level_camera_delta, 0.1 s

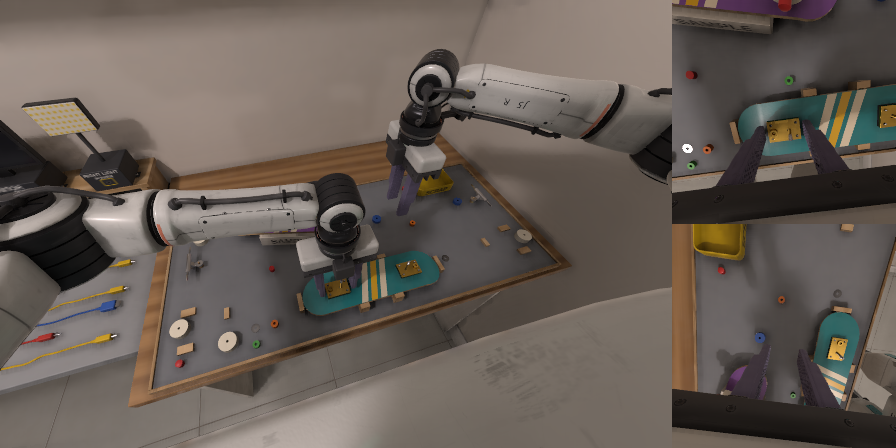R 141 404 382, 0 100 0, 27 0 -96, 42. L 3 491 218, 0 100 0, 96 0 28, 58. Base. Camera 1348, 0 79 62, 100 0 0

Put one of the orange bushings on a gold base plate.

R522521511500500500489 L501474500500500500500 B500500500
